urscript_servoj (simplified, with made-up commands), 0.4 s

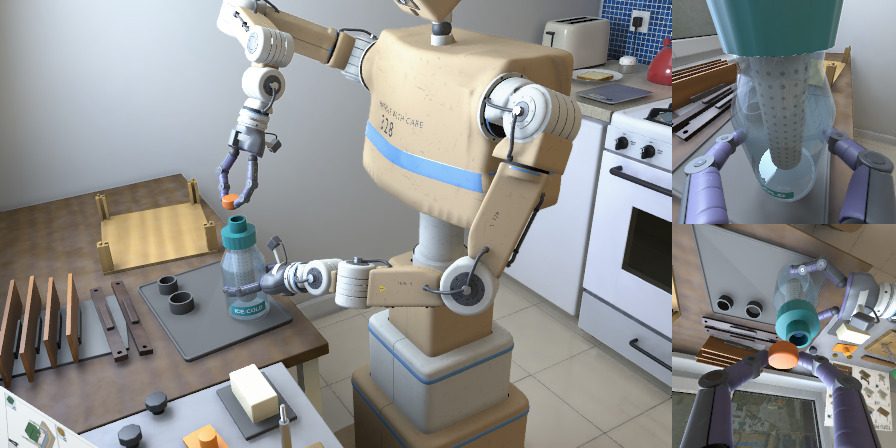R joints 118 24 -103 121 -71 -7 81, 424 -139 267, 44 13 -89, -29 96 -1, 27, tips 0 -23 145, 0 21 145. L joints 25 6 -50 79 -24 -12 111, 424 -113 88, 40 -85 -34, -91 -42 -1, 82, tips 0 51 145, 0 -48 146. Torso joints 529. Base. Camera 759 991 773, -40 -80 -45, -88 47 -4
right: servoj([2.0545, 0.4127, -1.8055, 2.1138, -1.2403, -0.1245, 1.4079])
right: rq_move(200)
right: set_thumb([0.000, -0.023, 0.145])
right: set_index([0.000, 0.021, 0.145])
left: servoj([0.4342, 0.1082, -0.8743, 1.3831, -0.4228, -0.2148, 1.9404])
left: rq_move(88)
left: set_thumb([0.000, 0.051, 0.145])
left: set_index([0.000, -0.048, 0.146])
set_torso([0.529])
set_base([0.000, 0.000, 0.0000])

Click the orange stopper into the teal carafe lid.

right: servoj([2.0627, 0.3367, -1.8130, 2.0785, -1.2243, -0.1169, 1.4413])
right: rq_move(230)
right: set_thumb([0.000, 0.007, 0.130])
right: set_index([0.000, -0.022, 0.120])
left: servoj([0.4344, 0.1099, -0.8728, 1.3889, -0.4257, -0.2182, 1.9449])
left: rq_move(119)
left: set_thumb([0.000, 0.014, 0.139])
left: set_index([0.000, 0.005, 0.130])
set_base([0.000, 0.000, 0.0001])
